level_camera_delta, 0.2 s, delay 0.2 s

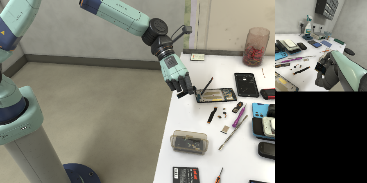R 127 519 613, 38 90 -20, 9 -25 -96, 15, tips 17 26 107, 17 66 108, 6 45 63, -10 42 56, -22 42 51. Camera 619, -6 63 77, 100 9 0

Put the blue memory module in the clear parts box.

R494499432492539489485t500504498i501494497m500500500r499500500l500500500
